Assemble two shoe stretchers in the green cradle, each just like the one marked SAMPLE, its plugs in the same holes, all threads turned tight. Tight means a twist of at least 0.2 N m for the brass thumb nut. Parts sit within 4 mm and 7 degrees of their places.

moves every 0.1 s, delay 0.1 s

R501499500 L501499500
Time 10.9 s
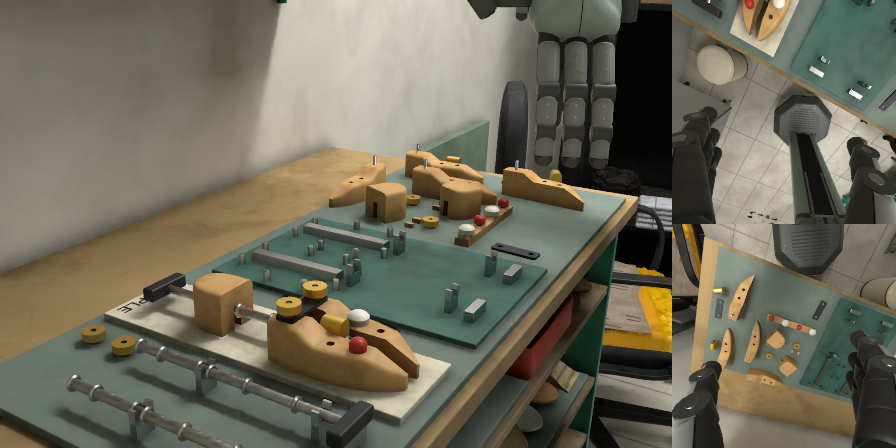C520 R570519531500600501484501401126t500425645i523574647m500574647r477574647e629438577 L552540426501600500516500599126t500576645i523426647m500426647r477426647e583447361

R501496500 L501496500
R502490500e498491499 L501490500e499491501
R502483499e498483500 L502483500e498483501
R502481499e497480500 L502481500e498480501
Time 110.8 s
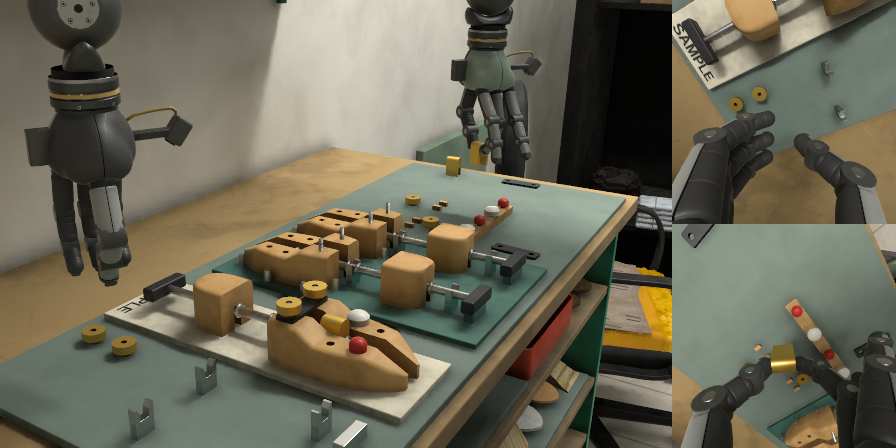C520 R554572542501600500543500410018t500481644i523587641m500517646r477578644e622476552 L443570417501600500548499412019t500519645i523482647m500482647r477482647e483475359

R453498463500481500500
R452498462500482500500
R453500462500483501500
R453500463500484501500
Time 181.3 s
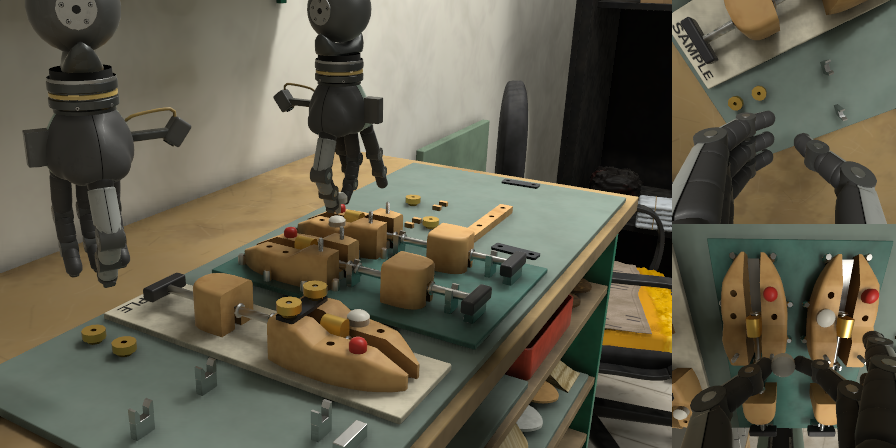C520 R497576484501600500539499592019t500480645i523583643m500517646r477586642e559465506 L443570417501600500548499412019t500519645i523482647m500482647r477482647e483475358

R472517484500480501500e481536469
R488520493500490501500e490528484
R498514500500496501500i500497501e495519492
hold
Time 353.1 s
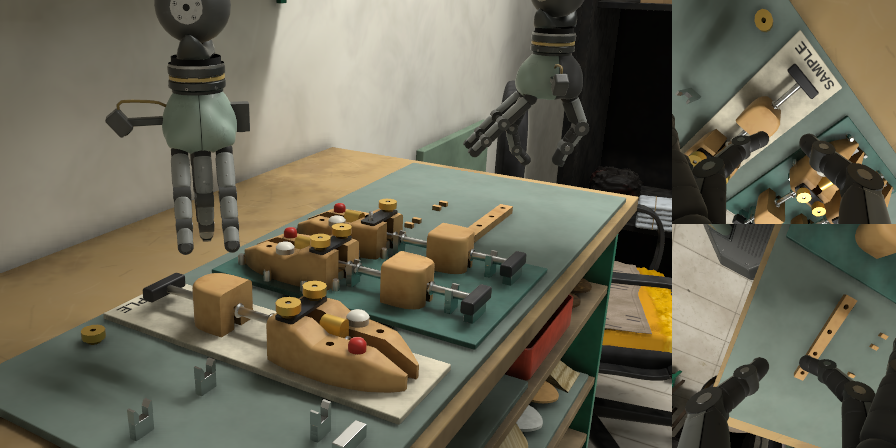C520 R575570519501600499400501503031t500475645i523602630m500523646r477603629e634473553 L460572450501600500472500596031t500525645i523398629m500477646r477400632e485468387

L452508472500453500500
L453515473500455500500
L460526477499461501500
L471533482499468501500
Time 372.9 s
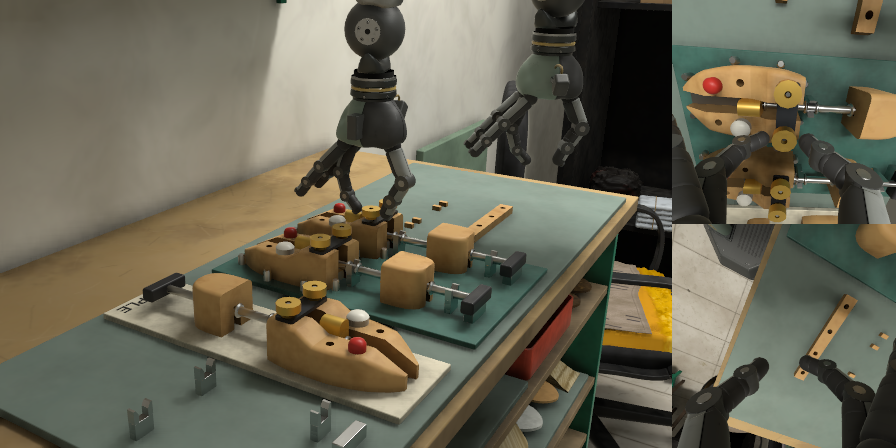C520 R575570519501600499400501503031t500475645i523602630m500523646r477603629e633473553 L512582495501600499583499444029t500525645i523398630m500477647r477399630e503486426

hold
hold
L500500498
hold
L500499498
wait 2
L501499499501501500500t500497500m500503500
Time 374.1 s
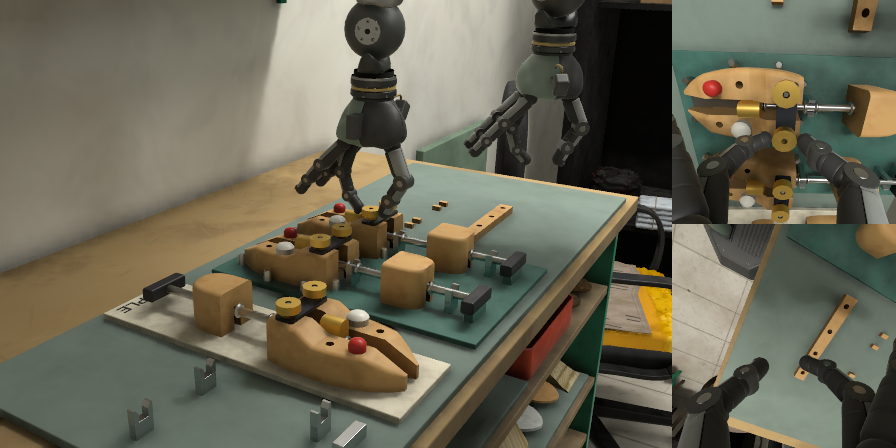C520 R575570519501600499400501503031t500475645i523602630m500523646r477603629e633473553 L512582495501600500581499441024t500522645i523398630m500480647r477398629e503486426

L501499499500526500500t500495498i500501501m500509497r500503503
L500499499500540500500t500491496i500505504m500515494r500506505e503488503
L500499499500552500500t500490496i500508507m500516494
L501498498500558500500t500489496m500516494r500506505
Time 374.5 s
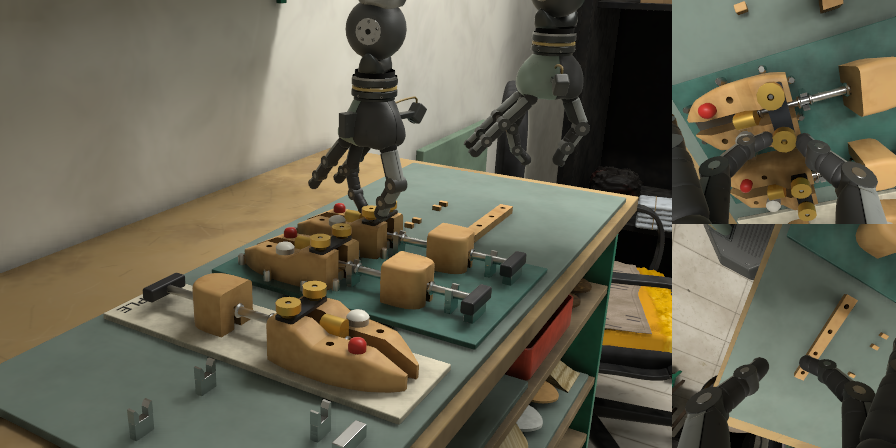C520 R575570519501600499400501503031t500475645i523602630m500523646r477603629e633473553 L512582495500600500552500415021t500521645i523399631m500482646r477399631e503483426

L501498498500558500500i500506505r500506505e506483504
L500498499500559500500i500507505r500507505
L500498499500559500500
L501498499500559500500e509483505
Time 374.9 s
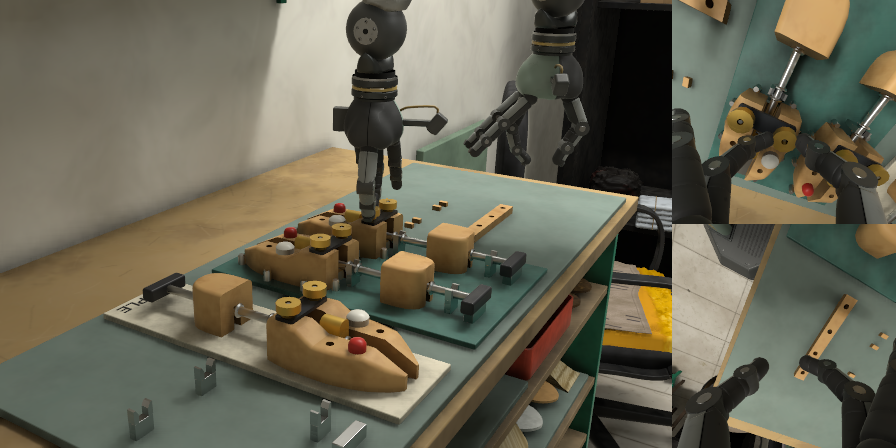C520 R575570519501600499400501503031t500475645i523602630m500523646r477603629e633473553 L512582495500600500468500405020t500520645i523407637m500483646r477407637e506476428

L500499499500559500500i500503502r500505503
L501499499500557500500i500503502r500506504
L500498499500556500500
L500498498500556500500e506493503
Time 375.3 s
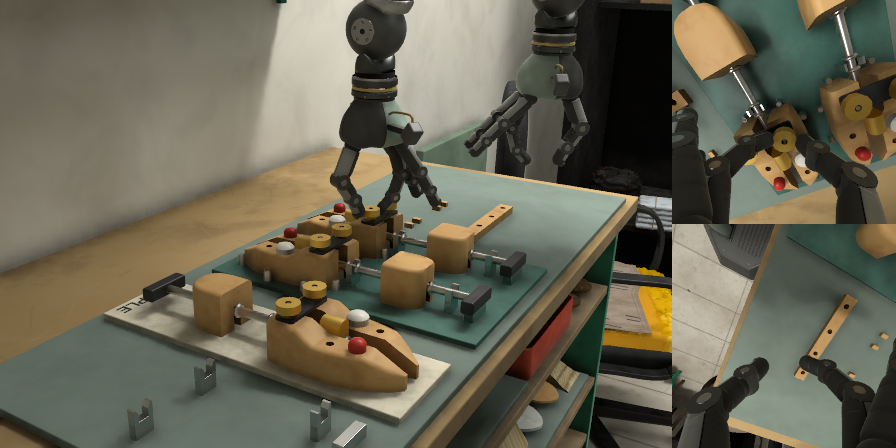C520 R575570519501600499400501503031t500475645i523602630m500523646r477603629e633473553 L512583495500600499407500464020t500520645i523412640m500483646r477413641e510469430

L500499498500556500500e502499501
L500499498500555500500r500500499e500501500
L500498498501556500500e500501501
L500498498500555500500e500502501
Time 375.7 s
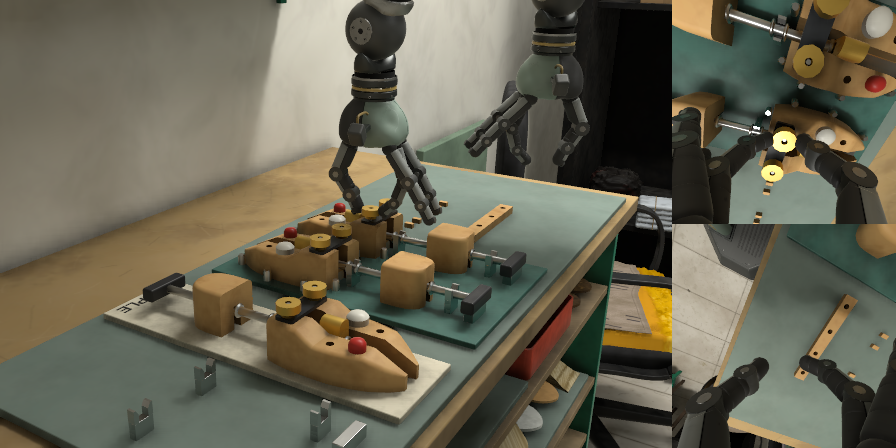C520 R575570519501600499400501503031t500475645i523602630m500523646r477603629e633473553 L512583495501600499411501546020t500520645i523413641m500483646r477416643e511467431

L500499499500556501500r500504502e502501502
L501499499500551501500r500506503e499505500
L501498499500544500500e495509498
L500499498500528500500
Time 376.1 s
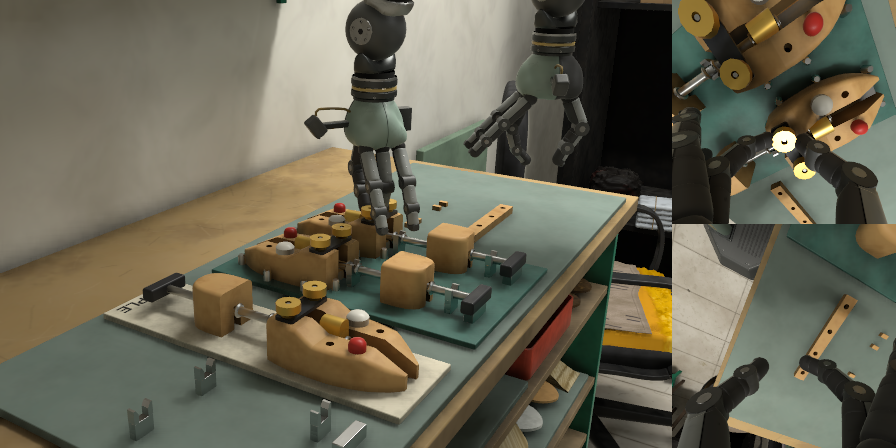C520 R575570519501600499400501503031t500475645i523602630m500523646r477603629e633473553 L512583495500600500472500596020t500520645i523413641m500483646r477419644e511467430

L500499498501513500500e498505500
hold
L501498499500500500500
hold
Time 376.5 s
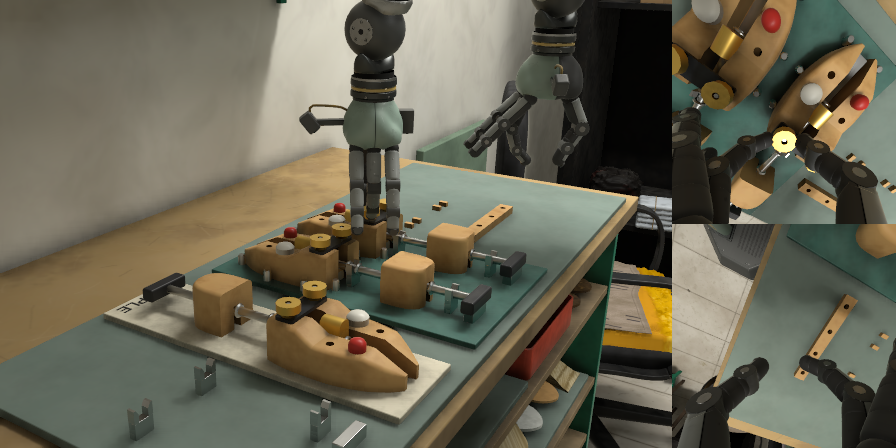C520 R575570519501600499400501503031t500475645i523602630m500523646r477603629e633473553 L512583495501600500498500600020t500520645i523413641m500483646r477422645e509469429

Lm500514495
L500499498500498500500t500495499m500507498
L500499498500495500500t500501500m500501500
L501499498500481500500m500499500e493515497
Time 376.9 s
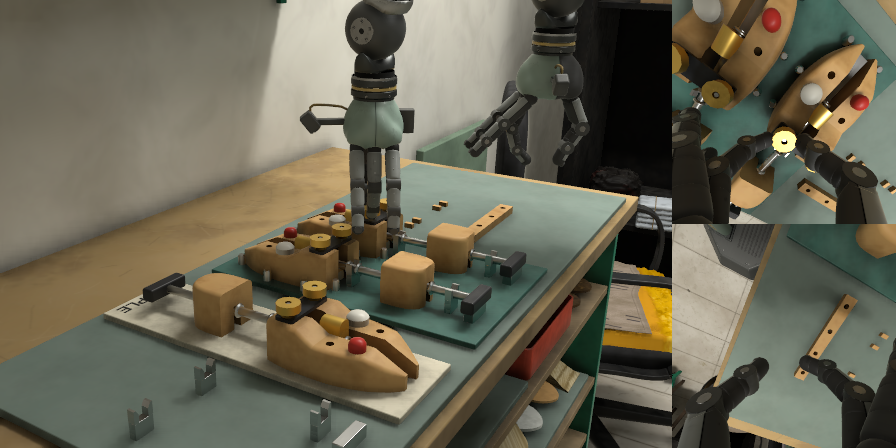C520 R575570519501600499400501503031t500475645i523602630m500523646r477603629e633473553 L512583495501600499497501600020t500520645i523413641m500482646r477422645e509469430

L501498498500461500500t500501500
L500498498500447500500t500501500
L500498498500445500500t500502500m500499500
L500498498500445500500m500498500e496512498
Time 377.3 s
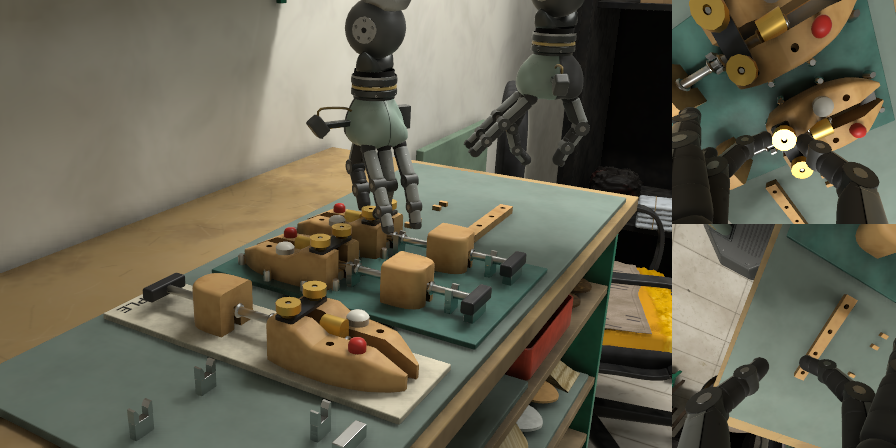C520 R575570519501600499400501503031t500475645i523602630m500523646r477603629e633473553 L512582495501600499448501586024t500522645i523413641m500480647r477422645e506476428

L501499498500444500500m500498499
L501499499500444501500i500498499r500497499
L501500498500444500500i500491494m500499500r500487493e499511500
L500499498500444500500t500501500i500492494r500484490e500502501
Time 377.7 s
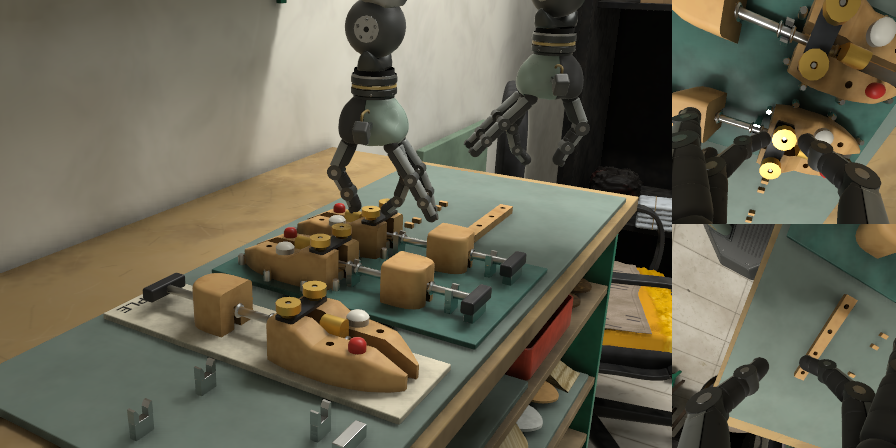C520 R575570519501600499400501503031t500475645i523602630m500523646r477603629e633473553 L512582495500600500402500520027t500524645i523413641m500479646r477421645e504482427

L500499498500445500500m500499501r500483489e502503502
L501499498500443500500i500491493r500487491e502501502
L501500498500444500500i500490492r500491493e503499503
L500498499500444500500r500495496e501500502
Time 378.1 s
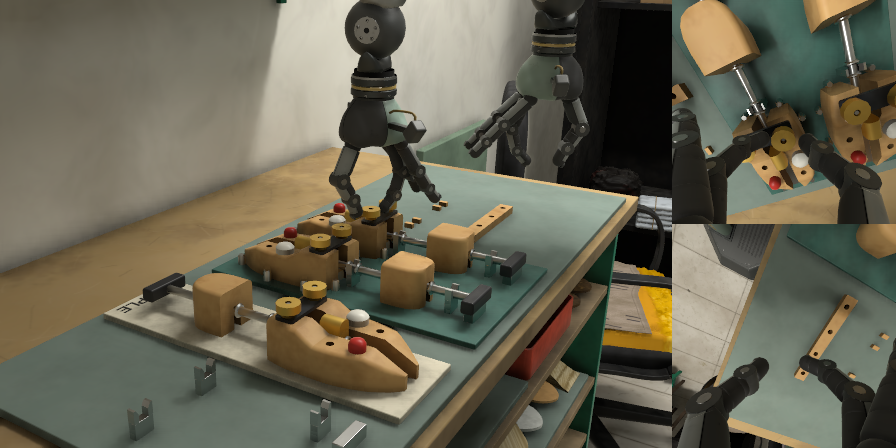C520 R575571519501600499400501503031t500475645i523602630m500523646r477603629e634474553 L512582495501600499420500441029t500524645i523408638m500477647r477403634e503483426

L501500498500445500500i500494494r500498498e500503501
L500500498500444500500r500496497e502502502
L500499498500444501500e502502502
L500498499500445501500i500496496r500498498e500501501
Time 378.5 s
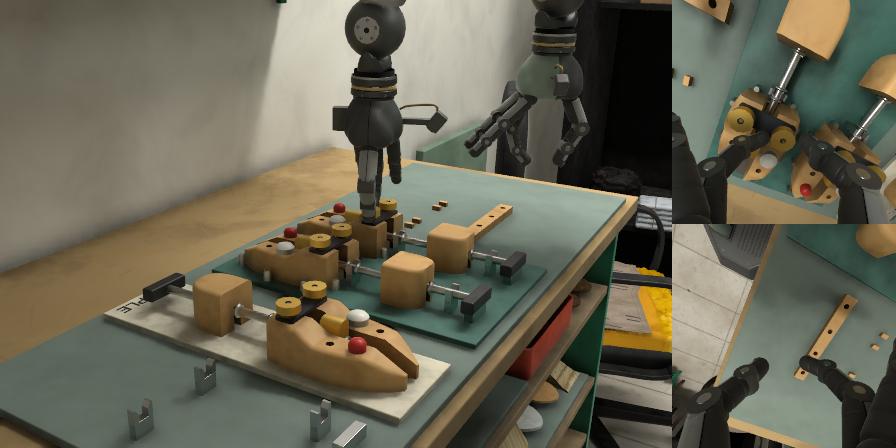C520 R575571519501600499400501503031t500475645i523602630m500523646r477603629e633473553 L512582495501600499491499400030t500524645i523400631m500477647r477399631e504482427

L501500499501444500500i500496496e499504500
L501501498501449500500i500496496
L500502497500456500500i500496496
L500501498500471500500i500496496
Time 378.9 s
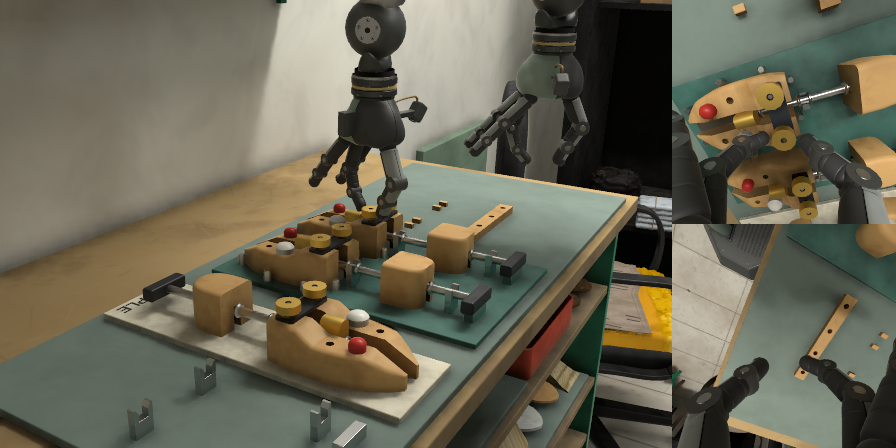C520 R575570519501600499400501503031t500475645i523602630m500523646r477603629e633473553 L512582495500600500566500424030t500524645i523401632m500477647r477397629e503484426

L500499499500487500500i500496496
hold
hold
L501499498
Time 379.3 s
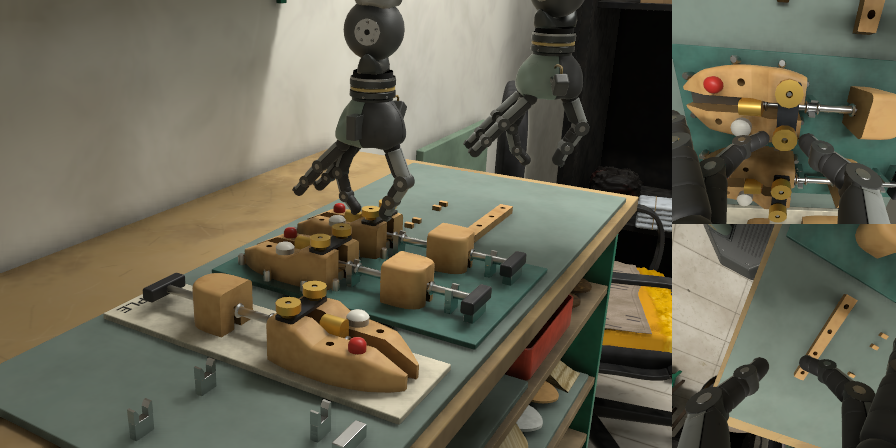C520 R575570519501600499400501503031t500475645i523602630m500523646r477603629e633473553 L512583495501600499583499445030t500524645i523401633m500477647r477397629e503487426

Lt500499500i500496496m500501500
L500499498501501500500t500496500m500504500
L501499499501503500500t500495500m500506500
L501499499500504500500t500495500
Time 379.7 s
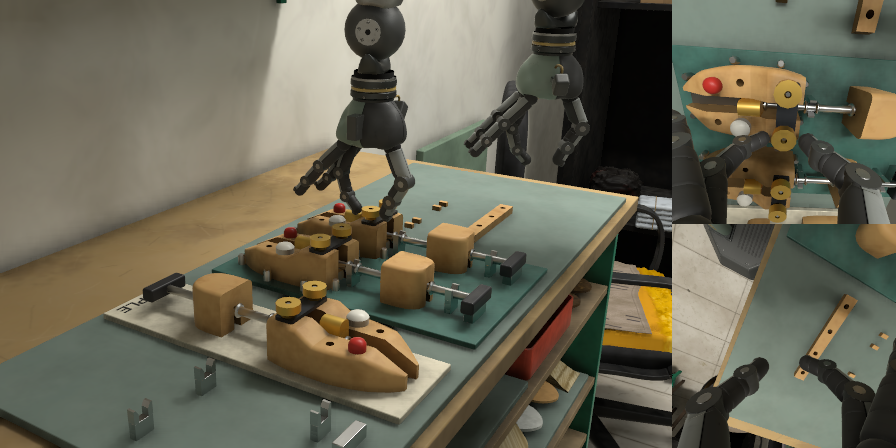C520 R575570519501600499400501503031t500475645i523602630m500523646r477603629e633473553 L512583495501600500583499444028t500524645i523402633m500478647r477397629e502487426

L501499499500506500500t500495500m500506500
L501499499500512500500t500498499i500496496m500505498
L501499499500521500500t500494498i500498498m500511496r500504503
L501499499500534500500t500490496i500501501m500516493r500506505e502489503
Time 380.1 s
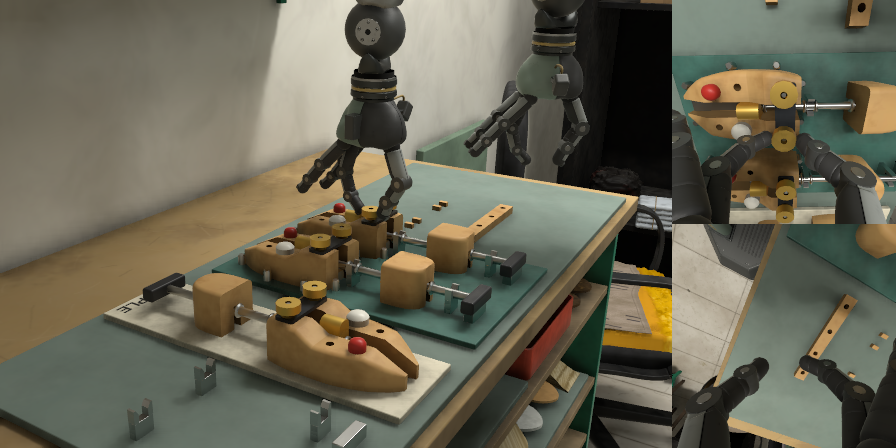C520 R575570519501600499400501503031t500475645i523602630m500523646r477603629e633473553 L512582495501600500576499435022t500521646i523402633m500481648r477397629e503486426

L501499498500549500500t500489496i500504503m500517493r500506505
L501498498500557500500t500488496i500505504r500506505
L501498499500559500500i500506504r500506505e506485505
L500498499501559500500i500506504r500507505
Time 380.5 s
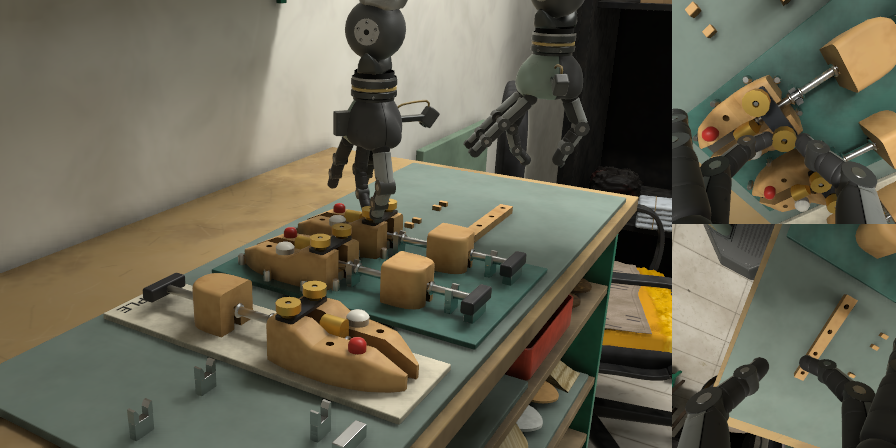C520 R575570519501600499400501503031t500475645i523602630m500523646r477603629e634473553 L512583495500600499520499402020t500520645i523406636m500482646r477404634e504481427

L500498499501559500500r500507504e508482505
L500499498500559500500i500505503r500507504
L500498499500559501500i500505503r500507504
L501498499500559500500r500507504e512482507
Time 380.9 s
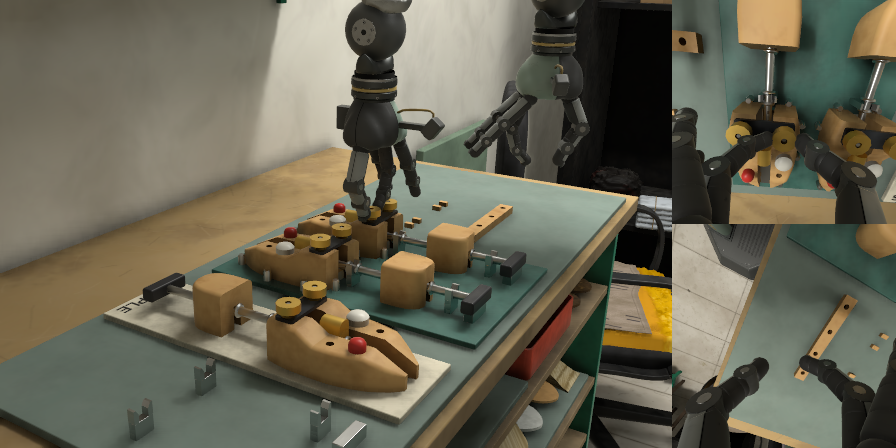C520 R575570519501600499400501503031t500475645i523602630m500523646r477603629e633473553 L512583495501600500438500422020t500520645i523412640m500482646r477412640e507474429

L501498499500559500500i500504502r500507504
L500498498500558500500e508491505
L500499498500557500500e502499501
L500499498501557500500i500503501r500503501e501500501
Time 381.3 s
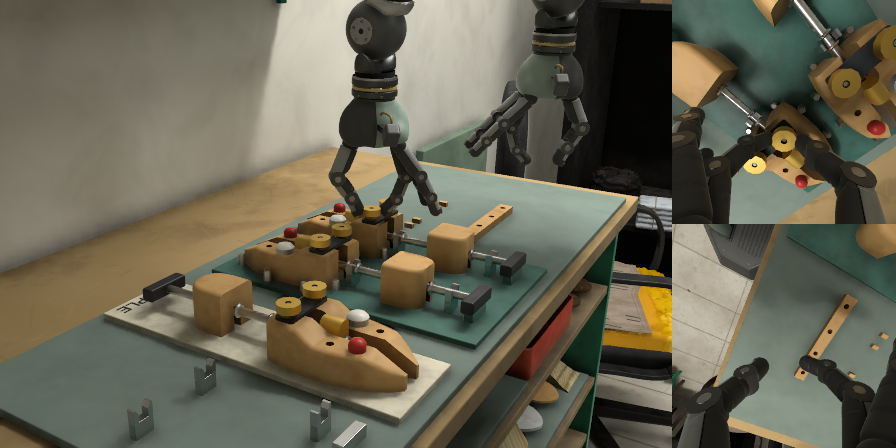C520 R575570519501600499400501503031t500475645i523602630m500523646r477603629e633473553 L512583495501600499400501498020t500520645i523417643m500482646r477419644e511467431

L500499498501557500500e499503500
L500498498500556501500e500503501
L500499499500556501500i500503501m500517494r500501500e502501502
L500498499500553500500e502500502
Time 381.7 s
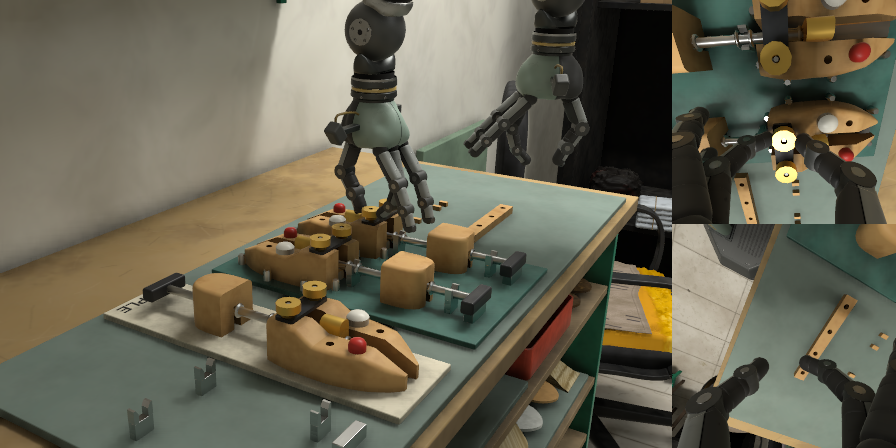C520 R575570519501600499400501503031t500475645i523602630m500523646r477603629e633473553 L512583495501600500433501574020t500520645i523420644m500482646r477422645e511467430

L500498498500546500500e498505500
L501499498500534500500e496508499
L501499498501518500500
L501498499501505500500
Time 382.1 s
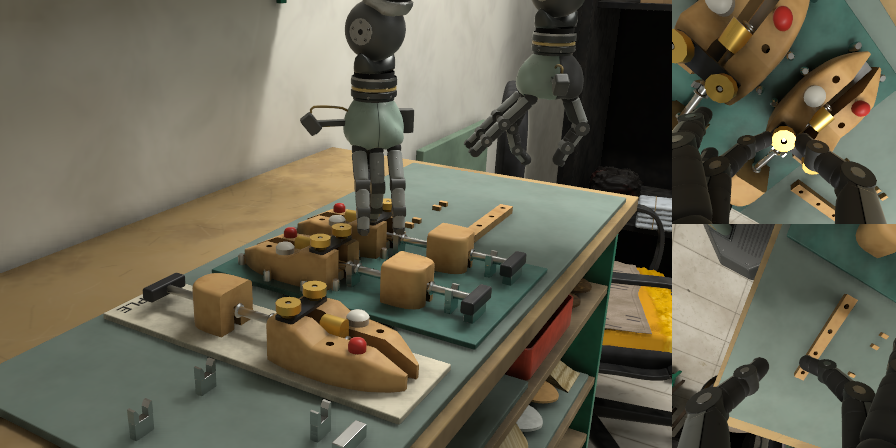C520 R575570519501600499400501503031t500475645i523602630m500523646r477603629e633473553 L512583495501600499494501600020t500520645i523422645m500482647r477423645e510468430

hold
hold
hold
L500499498
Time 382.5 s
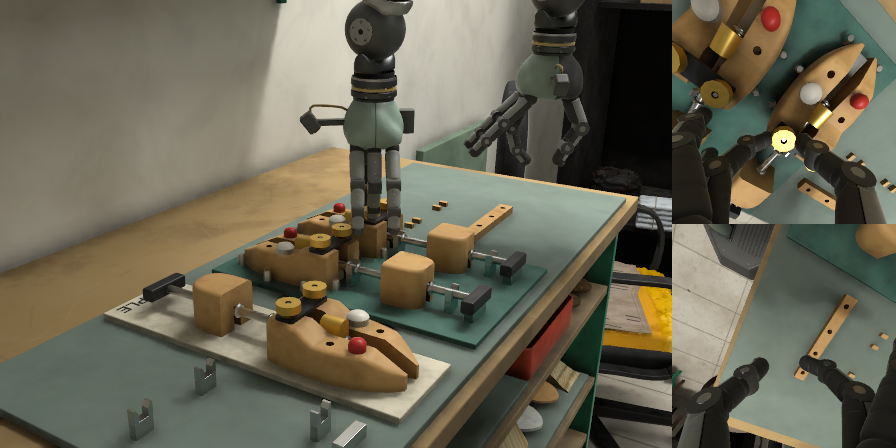C520 R575570519501600499400501503031t500475645i523602630m500523646r477603629e633473553 L512583495501600500498500600020t500520645i523422645m500482647r477423645e510468430

L500498498
hold
L501498499
hold
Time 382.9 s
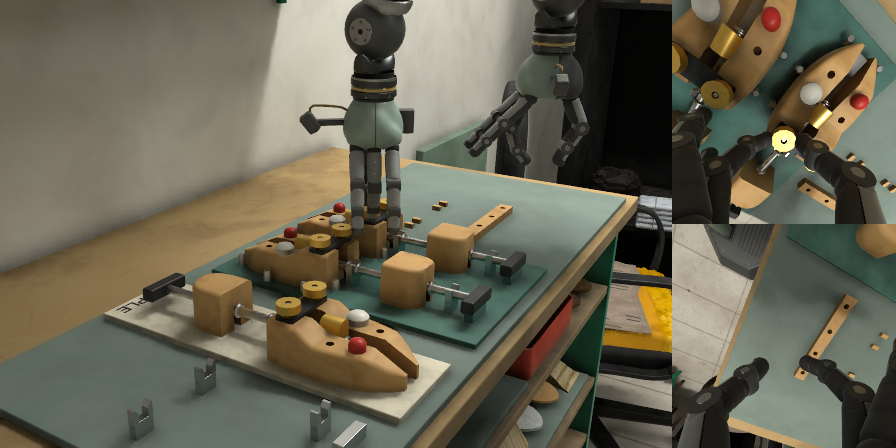C520 R575570519501600499400501503031t500475645i523602630m500523646r477603629e633473553 L512583495501600500498500600020t500520645i523422645m500482647r477423645e510468430

hold
L501499498500497500500t500491497m500515495e500506502
L501499498500491500500t500496499m500506498e497510500
L500498498500473500500t500501500m500499500e493517498
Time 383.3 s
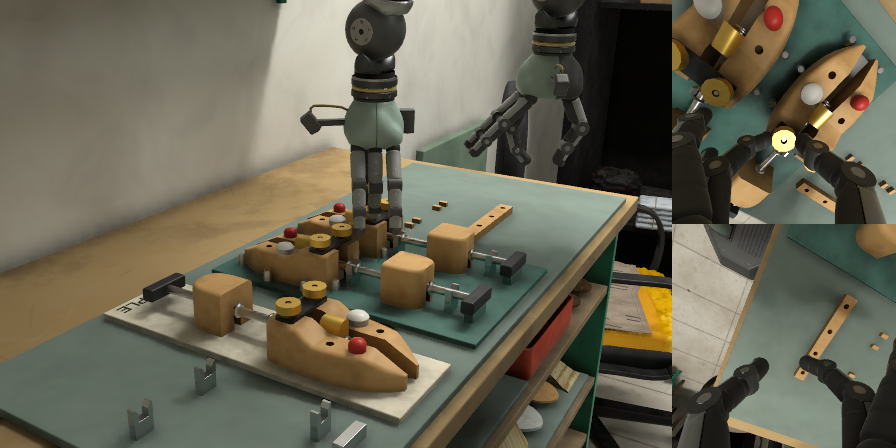C520 R575570519501600499400501503031t500475645i523602630m500523646r477603629e633473553 L512583495501600500494501600020t500520645i523422645m500482647r477423645e510469430

L500497498500454500500
L500497498500446500500t500501500
L501498498500445500500t500501500m500500499
L500499498500444500500t500502500i500498499m500498500r500498499e497513499
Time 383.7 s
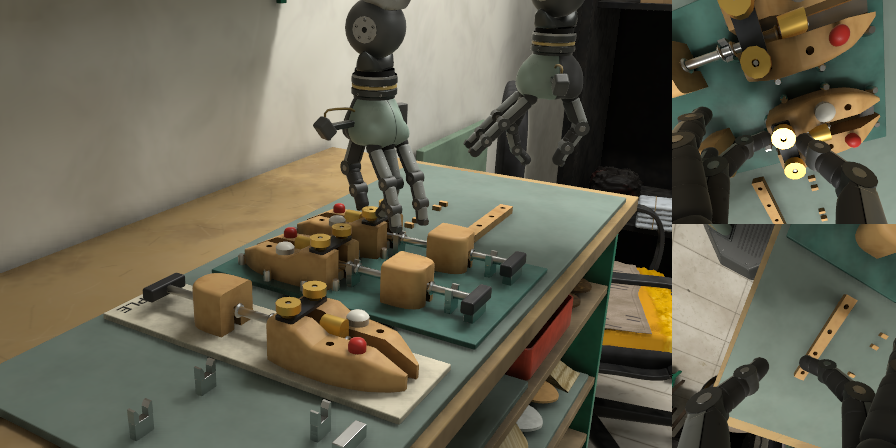C520 R575570519501600499400501503031t500475645i523602630m500523646r477603629e633473553 L512582495501600500435501576024t500521645i523422645m500480647r477423645e506475428

L500499498499443500500t500504500m500496500
L501499498499444500500m500496500
L501500498500444500500t500502500i500492496m500498500r500492496e497512499
L500500498500444501500i500487493r500487493e500505501
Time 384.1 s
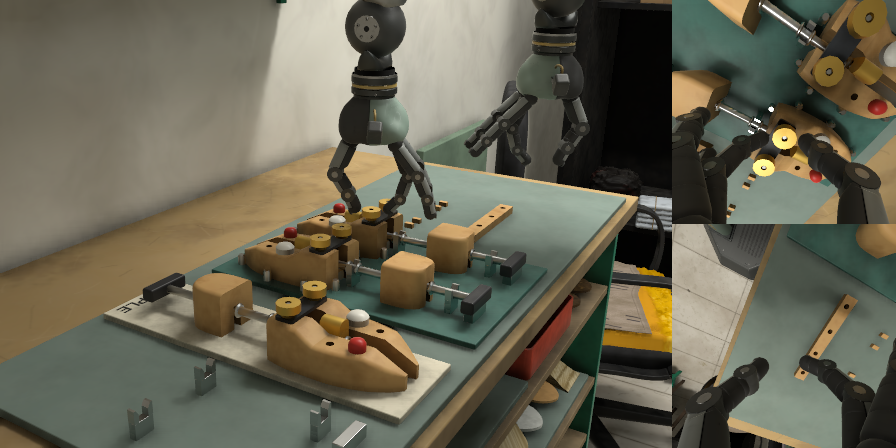C520 R575570519501600499400501503031t500475645i523602630m500523646r477603629e634473553 L512582495501600499400501501030t500524645i523420644m500476647r477421644e504481427

L500499498500445501500i500486492m500501500r500482490e503501503
L501499498500444500500i500487491r500485490e502500502
L501498498500443500500i500489492r500489492e500500501
L500499498500444500500i500491493e500503501
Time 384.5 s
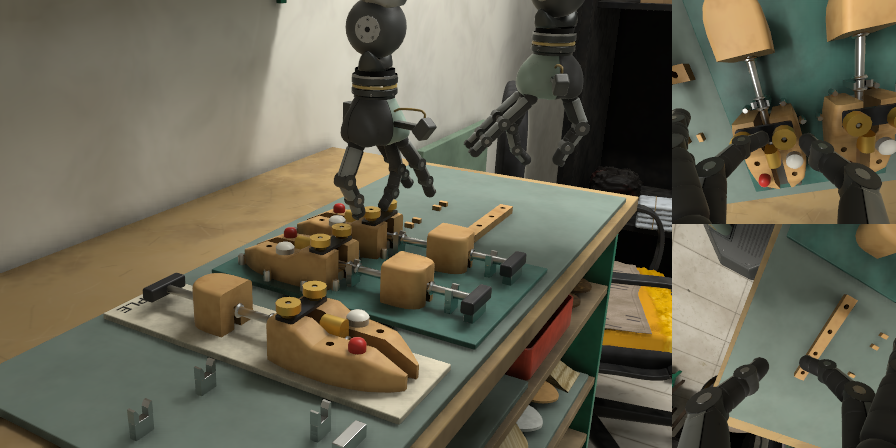C520 R575570519501600499400501503031t500475645i523602630m500523646r477603629e634473553 L512582495500600499432500426030t500525645i523405635m500477647r477403634e504482427

L500500498500444500500r500493494e502503502
L500500499500445500500r500496496e502498502
L501499499501445500500e501499501
L501499498500445500500i500499499e501502501
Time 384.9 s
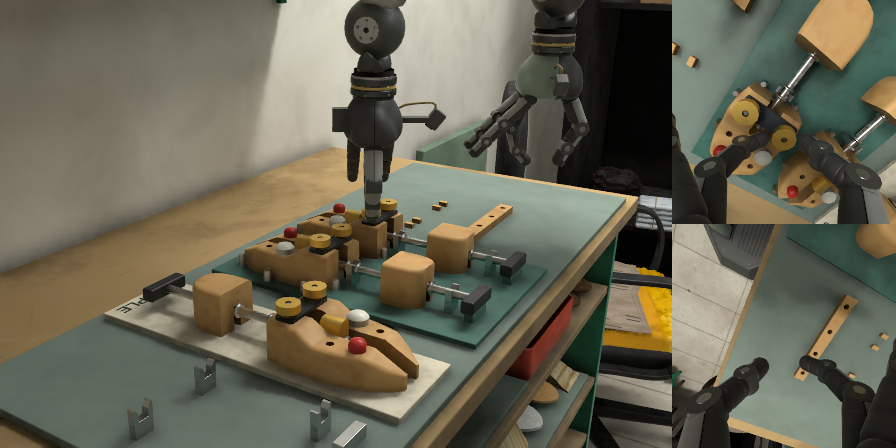C520 R575571519501600499400501503031t500475645i523602630m500523646r477603629e633473553 L512582495501600499509499400030t500525645i523398630m500477647r477398630e504482427

L500500498500445500500
L500501498500452501500e500510501
L500500498500462500500
L501501498500477500500
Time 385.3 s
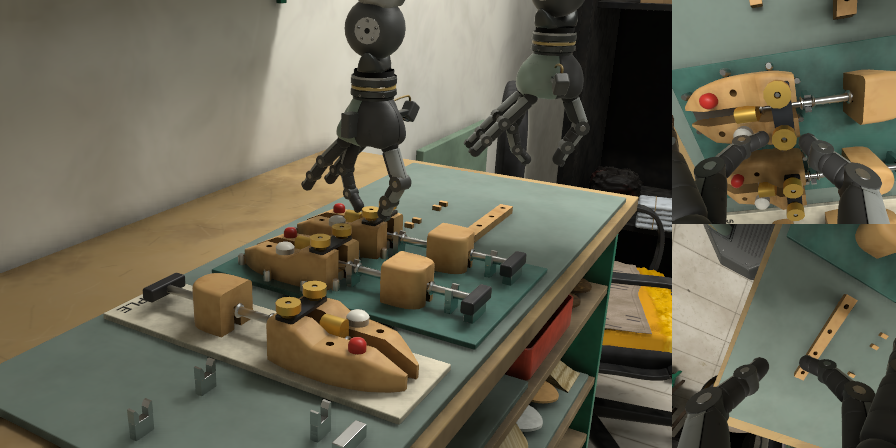C520 R575570519501600499400501503031t500475645i523602630m500523646r477603629e634473553 L512582495500600499575499434030t500525645i523398629m500477647r477398629e503484426

hold
hold
hold
L501499499501502500500t500496500m500504500
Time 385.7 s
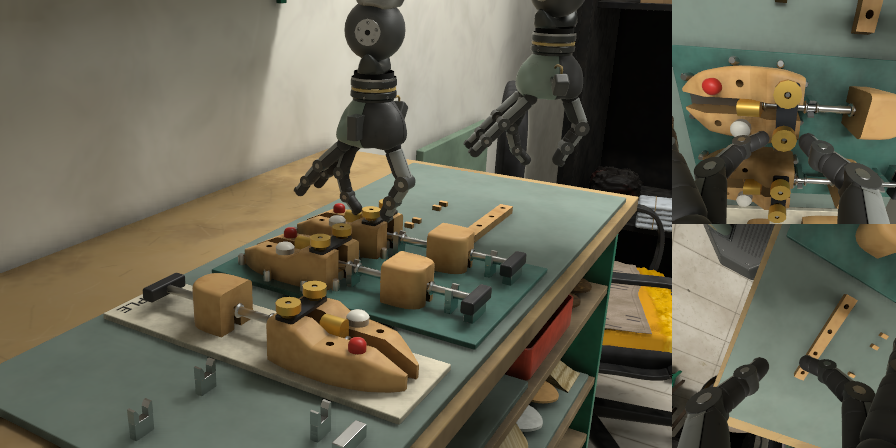C520 R575570519501600499400501503031t500475645i523602630m500523646r477603629e633473553 L512583495501600499583499444030t500525645i523397629m500477647r477398629e503486426

L501498499501503500500t500494500m500505500
L500498499501505501500m500506500
L500499499500508501500t500494500m500506500
L500499498500516500500t500497499m500504499
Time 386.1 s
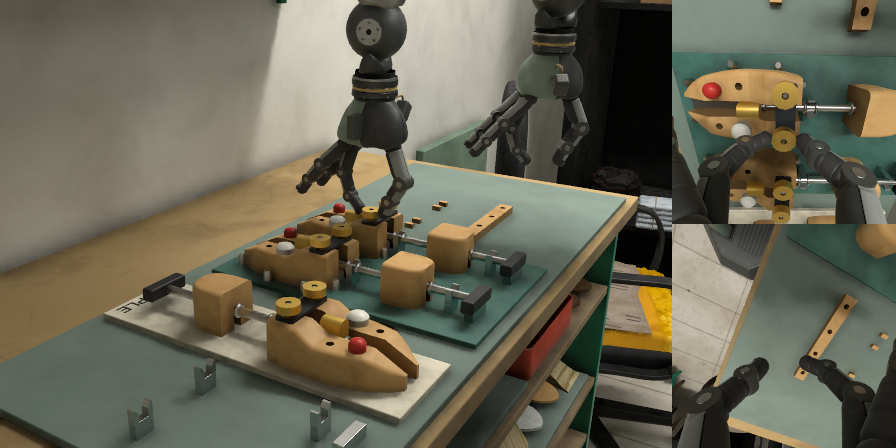C520 R575570519501600499400501503031t500475645i523602630m500523646r477603629e633473553 L512582495500600500579500439023t500521646i523397629m500480647r477398629e503486426

L501499498500525500500t500493497i500504503m500510496r500503503
L500499499500540500500t500490495i500506505m500516493r500506505e503489503
L501499499500553500500t500489495i500506505m500517493r500506505
L501498499500558500500t500488496i500506505r500506505
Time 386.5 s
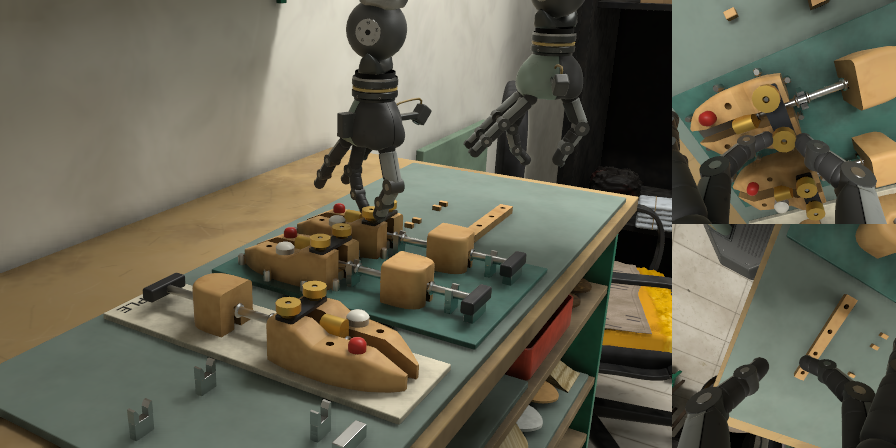C520 R575571519501600499400501503031t500475645i523602630m500523646r477603629e633473553 L512583495500600500543500410020t500520645i523401632m500482646r477401632e503483426

L501498499500558500500i500506505r500506505e508483506
L500499499500559500500i500507505r500507505
L500498499500560500500i500507504r500507505
L500498499500559500500i500507504r500507504e510483506
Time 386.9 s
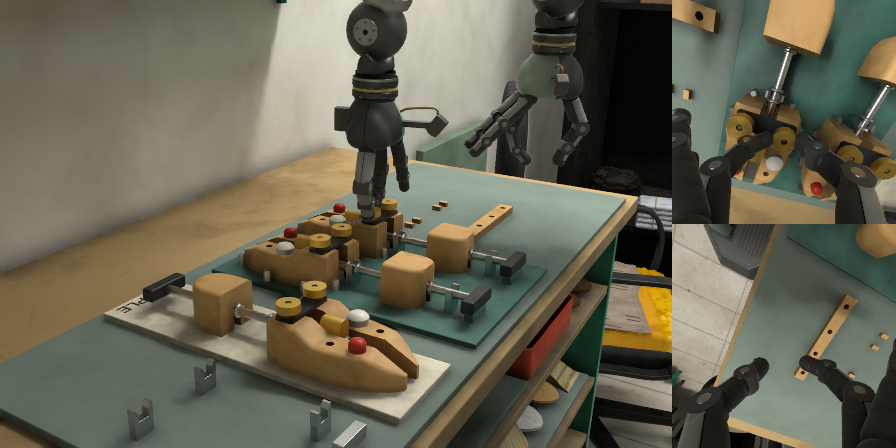C520 R575570519501600499400501503031t500475645i523602630m500523646r477603629e633473553 L512583495500600500458500409020t500520645i523408638m500482646r477408638e506476428

L500499499500560500500i500507504r500507504
L501499499501557500500i500507504r500506504
L501499499501556500500i500507504r500506503
L501498499500555501500i500506503e505496503
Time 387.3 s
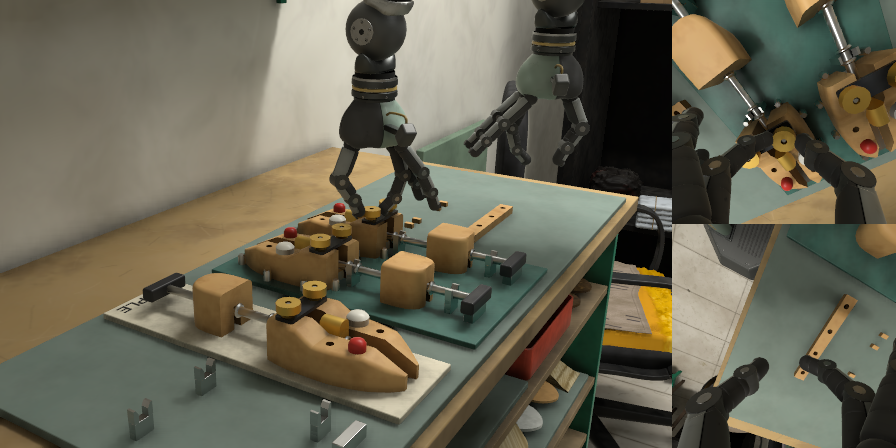C520 R575570519501600499400501503031t500475645i523602630m500523646r477603629e633473553 L512583495501600500403501474020t500519645i523416642m500482646r477415642e510468430

L500498498500557501500i500505502r500502501e502500502
L500499498500557500500r500503501e500502501
L500499498500556500500e501502502
L500499498500556500500e501502502
